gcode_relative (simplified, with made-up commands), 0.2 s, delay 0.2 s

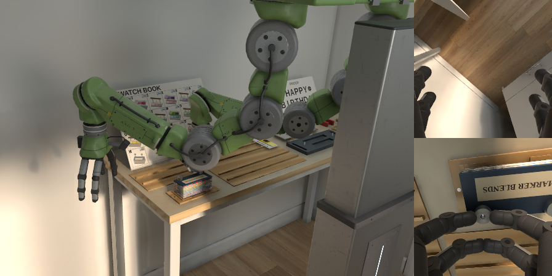R 453 132 53, 7 0 -100, 4 100 0, 13, tips 18 -14 131, 18 15 131, -18 6 130, -18 -6 130. L 382 509 144, 0 0 -100, -72 69 0, 126, tips 18 72 147, 18 -72 147, -18 -71 147, -18 71 147. Base. Camera -591 863 711, 74 -55 -39, -58 -82 4

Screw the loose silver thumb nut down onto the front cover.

T1 G91 G1 X-3.4 Y-5.4 Z-0.1 A0.0 B0.0 C-19.1 S0.0
